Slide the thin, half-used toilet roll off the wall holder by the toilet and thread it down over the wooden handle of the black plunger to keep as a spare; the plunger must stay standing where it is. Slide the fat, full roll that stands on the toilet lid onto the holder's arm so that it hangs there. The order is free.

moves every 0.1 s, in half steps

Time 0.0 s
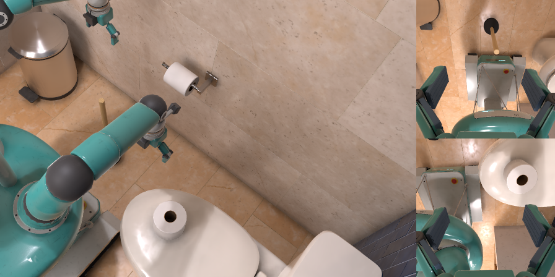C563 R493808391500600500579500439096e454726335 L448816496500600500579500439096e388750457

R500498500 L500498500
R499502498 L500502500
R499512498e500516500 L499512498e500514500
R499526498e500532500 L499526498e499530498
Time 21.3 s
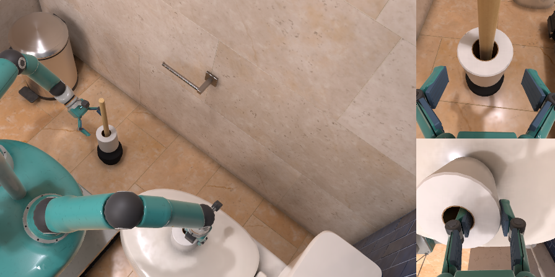C563 R532878345500600500579500439037e479771333 L433951478569558456446501416096e368852487

R499498498500500500504
hold
hold
hold
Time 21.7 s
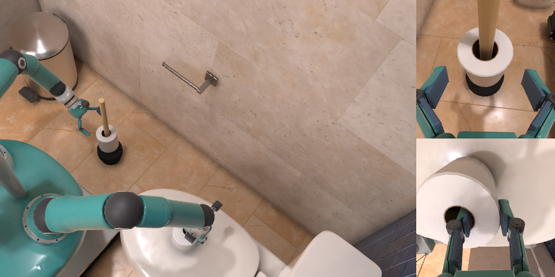C563 R532878345501600500579500439035e479771333 L433951478569558456446501416096e368852487

R500486500 L500488500496498501500
R500472503 L498476501490496503500
R492452516504500505500 L495454504481492505500
R481442535509500511500 L492438503472490506500
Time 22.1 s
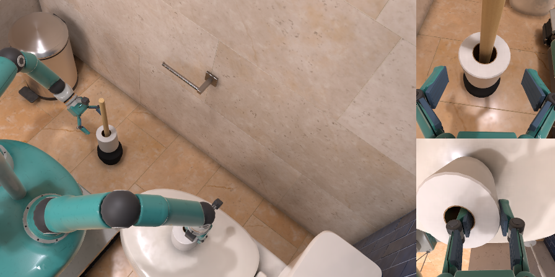C563 R531873346499600501579501439035e477769333 L433946479569556454449493415096e368849488

R465454563515500519500 L492428503468488507500
R452476585520500525500 L492426503466488506500
R448488596522500528500 L494424505466486506500
R446490600525500529500 L492424503465486507500
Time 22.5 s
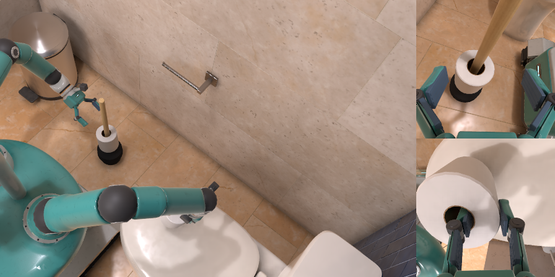C563 R522866362483598513577522440035e476768336 L431931480571547448458470414096e365839489

R446490600525500529500 L492424503465488507500
R445490598523500530500 L494424505464488505500
R445490598523500530500 L492424506465486504500
R446490600525500529500 L491424505466486506500
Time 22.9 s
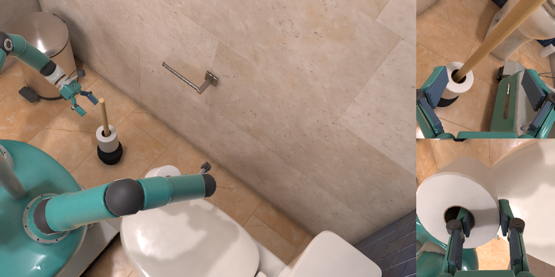C563 R510865384463588529570547446035e480770341 L430915481575537445468446422096e361830490

R447490599525500529500 L492424503465488507500
R447488599523500530500 L494424505465488507500
R447488599523500530500 L492424506466488506500
R446488597523502530500 L492422506466486506500
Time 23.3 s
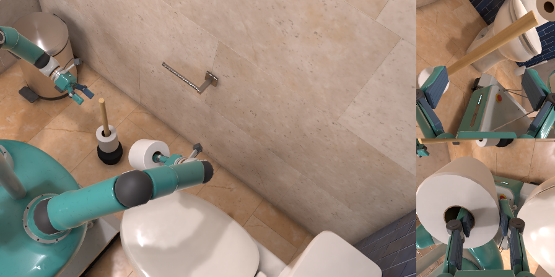C563 R499863405445572542557569456035e485775349 L428899482578527444479427435096e357820489

R446490597525502529500 L494424505465486507500
R446490597525500529500 L494424505464488505500
R447488599523500530500 L496424505465488504500
R447488599523502530500 L499426506466486506500
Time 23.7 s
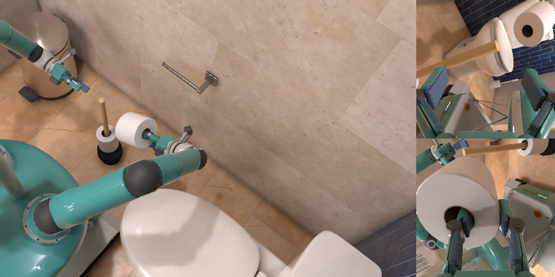C563 R487861426432551552540586469035e489781359 L427883483583516447489411455096e354811488

R446488597523502530500 L507428502466486506500
R446488597523502530500 L514430502466488506460
R449488598524502527500 L526434500465488507460
R448490596524500527500 L534438502465488507460
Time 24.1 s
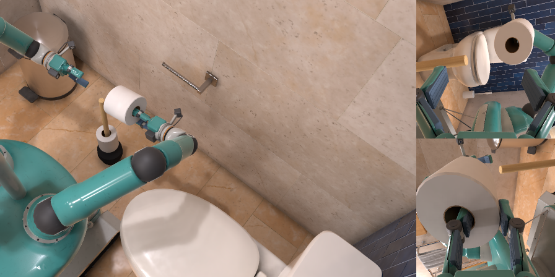C563 R476858447424526559521596484035e492790372 L430869484588508452497402479096e353802484

R450490592522500528500 L538440501466488506500
R453490587521502527500 L538446501471488505463
R466490564516502521500 L530460500478490504500
R478494540510502513500 L517474499486494501500
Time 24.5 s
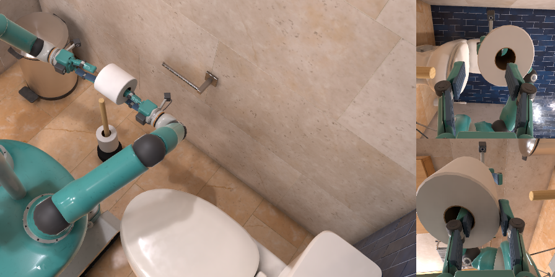C563 R466856465421504561503600498035e491800386 L438858484591502459503400500051e356796481

R489498519505502506500 L509486498
hold
L500498500500500500500
hold
hold
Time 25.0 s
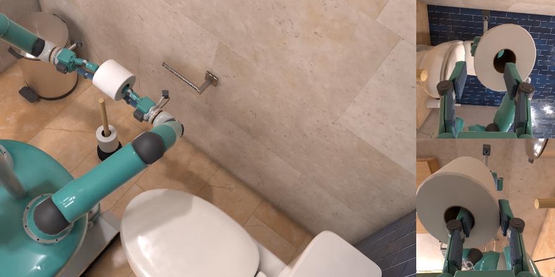C563 R465857467421500562500600500035e491802388 L439857484591501460502400503052e356795481

L502498496
L508498494
L519498488
L526498485502500499500
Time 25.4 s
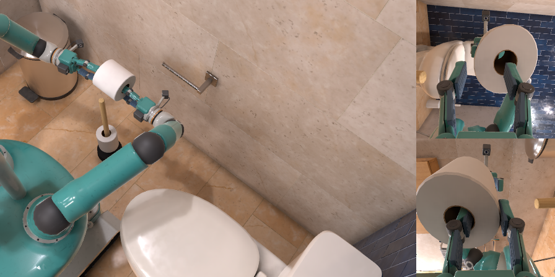C563 R465857467421500562500600500035e491802388 L441857483591501460502400503052e358796481

L531498484
L529496485
L523496487
L514498492
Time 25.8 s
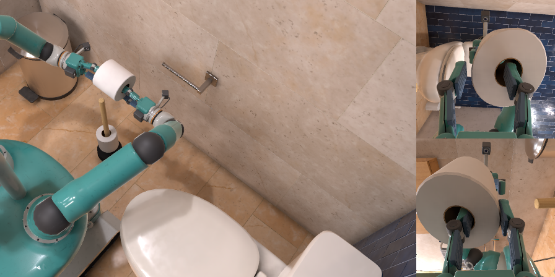C563 R465857467421500562500600500035e491802388 L447857480591501460502400503052e362796480

hold
L502496499
L500496500500498500480
hold
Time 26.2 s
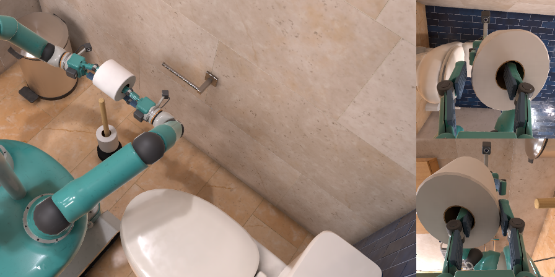C563 R465857467421500562500600500035e491802388 L448857480592501460502400503052e363796480

L499496498500500500500
hold
hold
hold
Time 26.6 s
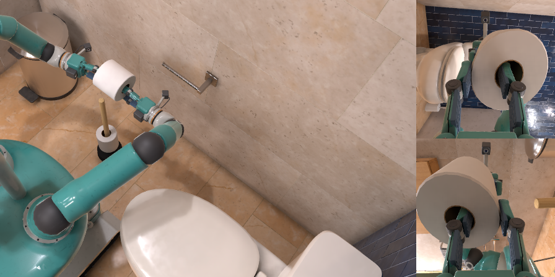C563 R465857467421500562500600499035e491802388 L448857479592501460502400503036e363795480

hold
L499498498500500500494
hold
hold
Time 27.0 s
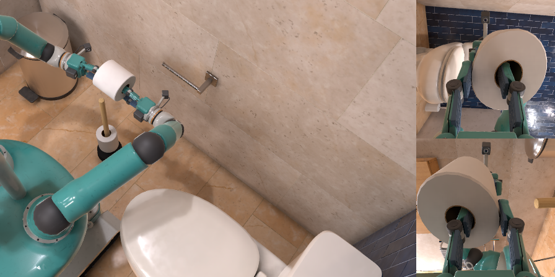C563 R465857467421500562500600499034e491802388 L448857479592501460502400503035e363795480

hold
hold
R500496500500500500519
hold
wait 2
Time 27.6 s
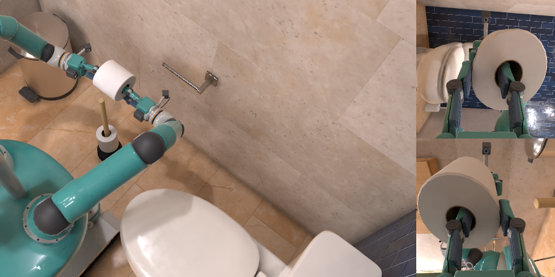C563 R465857467421501561500600499041e491802388 L448857479592501460502400503035e363796480

L500496500
hold
R502498496
R507498492
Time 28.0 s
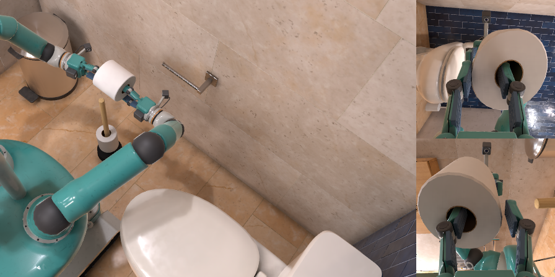C563 R465857467421500562500600499053e491802388 L448857479592501460502400503035e363796480

R518496484
R530496474
R538498468
R541498468
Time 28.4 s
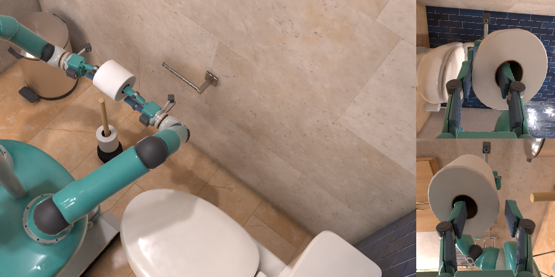C563 R471857462421500562500600499053e493802384 L448857479592501460502400503036e363796480

R534496472
R523496480
R511498489
hold
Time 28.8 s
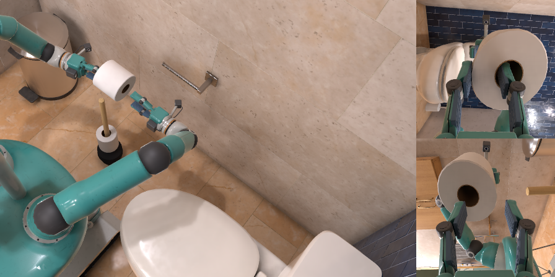C563 R477856458421501562500600499053e495803381 L448857479592501460502400503036e363796480

hold
hold
L507498509
L518502527
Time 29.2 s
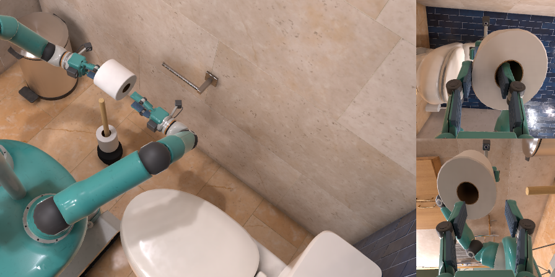C563 R477857458421500562500600499053e495803381 L449857481592501460502400503036e363796480

L532508548500498500500
L545512569
L554516580500496500500
L559518586
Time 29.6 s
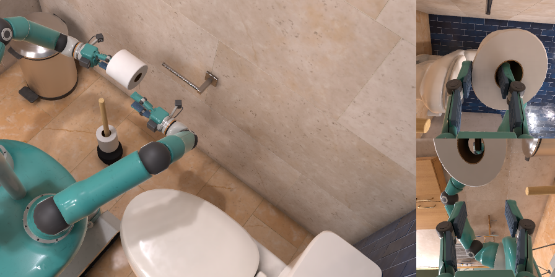C563 R477857458421501562500600499053e495803381 L459861496592501461503400503036e369806483

L560518588500494500500
L560516585
L554512570
L548510556502496499500
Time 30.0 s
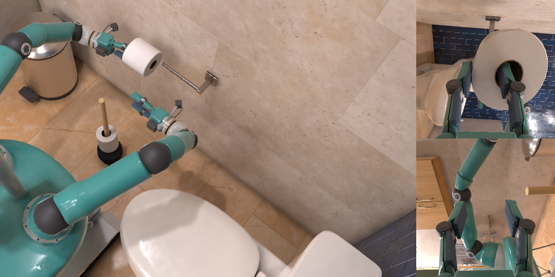C563 R477857458421501562500600499053e495803381 L471865512593502462503400502036e379825484

L545508536
L544504504499496498500
L544498479
L547494466
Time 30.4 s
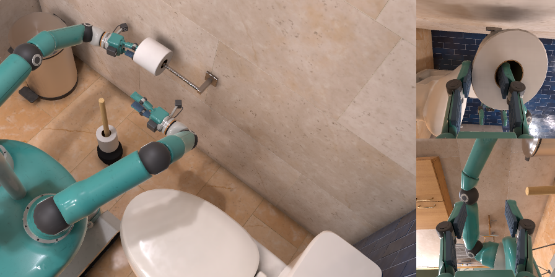C563 R477857458421501562500600499053e495803381 L481866513593501464502400503036e386835482

L547496463
L547496463501500502500
L543496467502500503500
L535496473505500506500
